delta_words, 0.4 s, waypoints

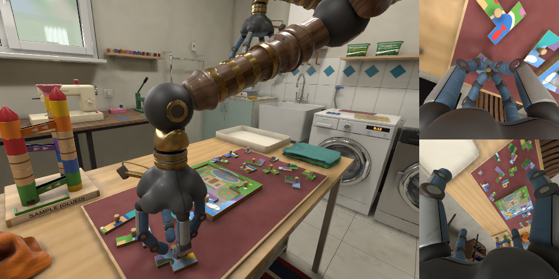R 185 -52 905, 0 100 0, -54 0 -84, 195, tips 0 -110 179, 109 0 179, 0 109 179, -109 0 179. L -66 335 340, 0 100 0, -47 0 88, 21, tips 0 20 179, 21 0 179, 0 -20 179, -21 0 179. Camera 388, 1 30 95, 100 -3 0

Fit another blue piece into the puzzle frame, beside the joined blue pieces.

R right 0 tipaway 0 L down 10 tipaway 0t500500500i500500501m500500500r500500501
